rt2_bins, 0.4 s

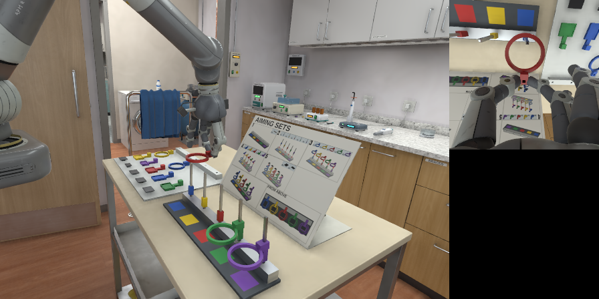R 552 -266 183, 12 1 -99, 26 96 4, 10, tips 0 -18 175, 30 94 176, 0 15 177, -30 97 176. Base. Camera -36 -833 431, 72 63 -29, 67 -74 5

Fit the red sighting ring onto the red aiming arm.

0 88 64 129 130 129 128 255 128 128 128 128 128 128 128 128 128 128 128 128 128 128 128
